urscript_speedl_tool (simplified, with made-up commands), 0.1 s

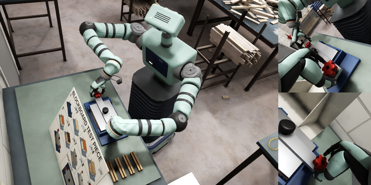R -108 908 779, 0 100 0, -88 0 -48, 32, tips 13 9 104, 13 70 105, 5 37 62. L 1 908 560, 0 100 0, 25 0 -97, 32, tips 12 -9 104, 12 -70 106, 6 -37 62. Base. Camera 1830, 10 74 67, 99 -14 0

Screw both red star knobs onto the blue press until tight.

right: speedl(in_tool([-0.006, -0.012, -0.127, 0.00, 0.00, -0.78]), a=5)
right: rq_move(154)
right: set_thumb([0.000, 0.000, 0.000])
right: set_index([0.000, 0.000, 0.000])
right: set_middle([0.000, 0.000, 0.000])
left: speedl(in_tool([0.010, 0.006, -0.123, -0.01, 0.01, -0.83]), a=5)
left: rq_move(153)
left: set_thumb([0.000, 0.000, 0.000])
left: set_index([0.000, 0.000, 0.000])
left: set_middle([0.000, 0.000, 0.000])
set_base([0.000, 0.000, 0.00])
